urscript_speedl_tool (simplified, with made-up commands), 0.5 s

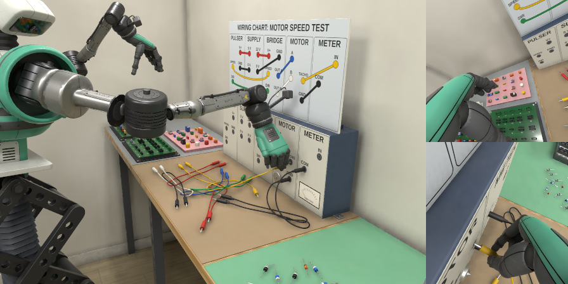R 191 396 993, 14 90 42, 39 34 -85, 1, tips 15 36 125, 16 57 126, 7 45 63, -10 43 56, -22 42 51. L -241 157 1338, 0 100 0, -70 0 -71, 96, tips 15 12 123, 21 -106 124, 4 -106 125, -13 -107 122, -28 -104 102. Base. Camera 510, 0 31 95, 100 1 0

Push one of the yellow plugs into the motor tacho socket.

right: speedl(in_tool([0.007, 0.001, 0.003, 0.00, 0.00, 0.00]), a=5)
right: rq_move(255)
right: set_thumb([-0.002, -0.005, 0.002])
right: set_index([0.000, 0.007, 0.003])
right: set_middle([0.000, -0.002, 0.012])
right: set_ring([0.000, -0.004, 0.010])
right: set_little([0.000, -0.003, 0.009])
left: speedl(in_tool([0.000, 0.000, 0.000, 0.00, 0.00, 0.00]), a=5)
left: rq_move(0)
left: set_thumb([0.000, 0.000, 0.000])
left: set_index([0.000, 0.000, 0.000])
left: set_middle([0.000, 0.000, 0.000])
left: set_ring([0.000, 0.000, 0.000])
left: set_little([0.000, 0.000, 0.000])
set_base([0.000, 0.000, 0.000])
